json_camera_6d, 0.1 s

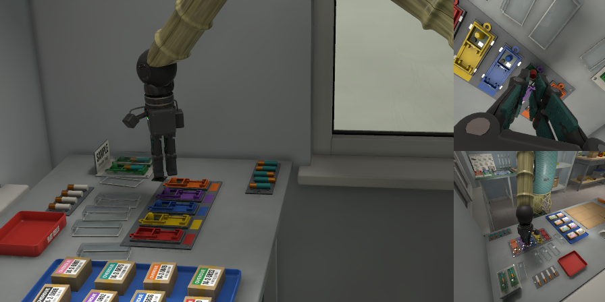R -141 36 1546, 4 93 36, -20 -35 92, 12. Base. Camera 655, -4 -94 -35
{"arm": {"position": [-0.141, 0.036, 1.546], "rotation": [-0.978, 0.111, -0.177, -0.205, -0.347, 0.915], "gripper": 0.012}, "base": [0.000, 0.000, 0.000]}

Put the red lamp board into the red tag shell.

{"arm": {"position": [-0.147, 0.057, 1.490], "rotation": [-0.970, 0.121, -0.210, -0.238, -0.331, 0.913], "gripper": 0.000}, "base": [0.000, 0.000, 0.000]}
